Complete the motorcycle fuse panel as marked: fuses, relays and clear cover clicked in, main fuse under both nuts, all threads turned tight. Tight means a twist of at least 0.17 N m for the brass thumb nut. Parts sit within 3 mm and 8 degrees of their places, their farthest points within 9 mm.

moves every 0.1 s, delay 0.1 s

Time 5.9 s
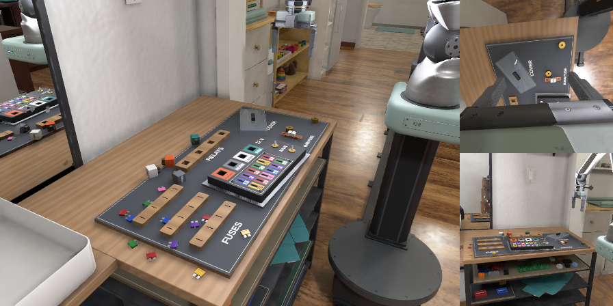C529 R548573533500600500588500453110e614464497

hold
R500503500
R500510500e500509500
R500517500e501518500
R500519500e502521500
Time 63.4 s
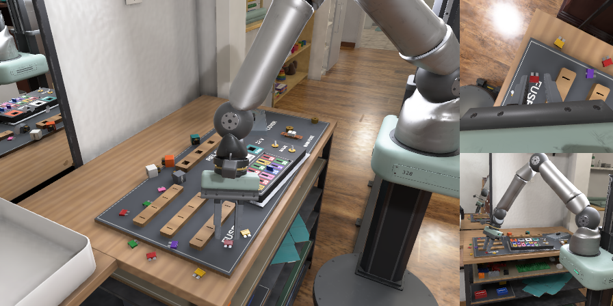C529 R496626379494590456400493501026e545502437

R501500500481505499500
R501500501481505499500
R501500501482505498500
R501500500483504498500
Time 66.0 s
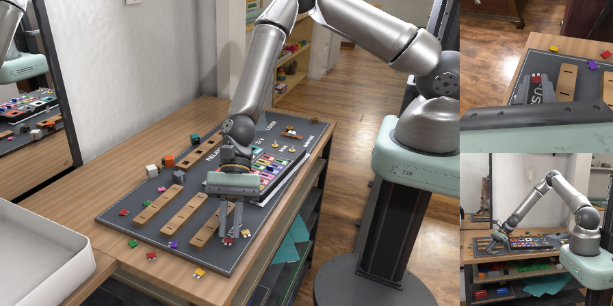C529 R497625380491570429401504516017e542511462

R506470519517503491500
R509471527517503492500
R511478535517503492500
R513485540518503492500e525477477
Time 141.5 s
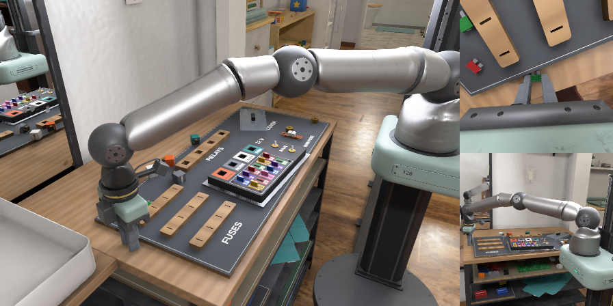C529 R446631380500600500570500429017e527550415

R515478499500491500500
R526483499500491500500
R536490498500491500500e509453517
R546495497500491499500e514454516
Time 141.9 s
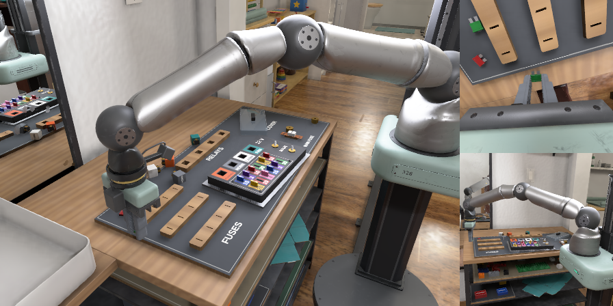C529 R455624380500600500579500439017e531531421

R553498497500491499500e517455512
R556500497500491499500
R555501496500491499500
R550502496500491499500
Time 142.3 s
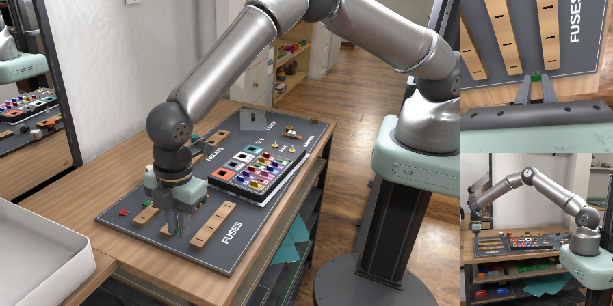C529 R478623378500600500587500451017e539512425

R542503497500491499500
R530509498500491499500
R520515499500491500500
R510516499500493500500
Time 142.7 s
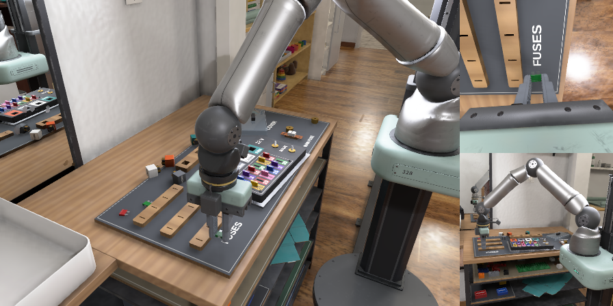C529 R495626377500600500593500463017e543507425

R503512500500495500500
R499508500
R499505501
hold
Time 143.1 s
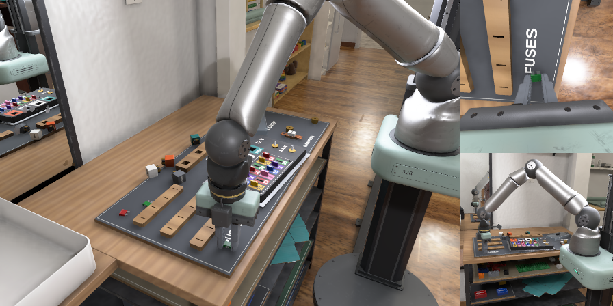C529 R496630377500600500595500469017e541509424

hold
hold
R500501500500500500510
R500501500500500500509
hold
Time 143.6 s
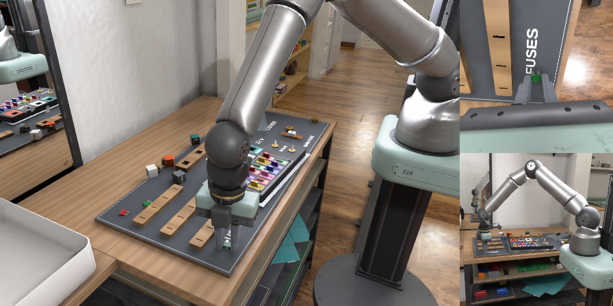C529 R496631377500600500595500469027e541509424

hold
hold
hold
R500499500505500498500
R500496500509500497500
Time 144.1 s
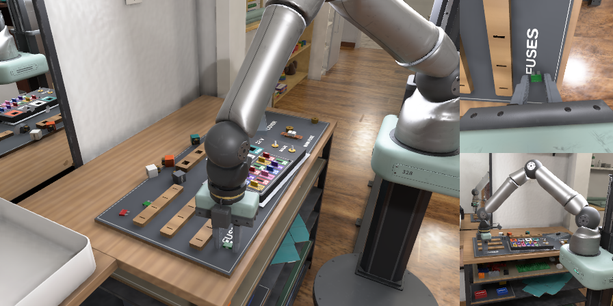C529 R496630377501600503595500469026e541510423

R500493499512500496500
R500492500515500495500
R500495500517500495500
R500498500517500495500
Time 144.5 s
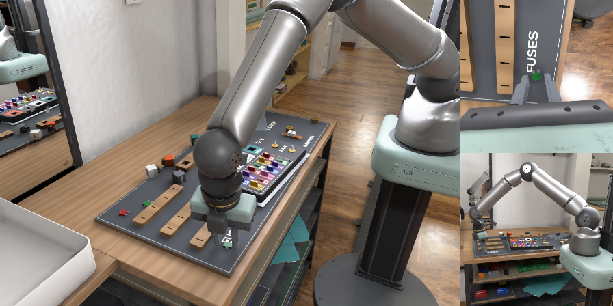C529 R496628377509596527595500469026e541514413

R500500500517500495500
R500500501517500495500e496527476
R501500501517500495500
R500500501516500495500
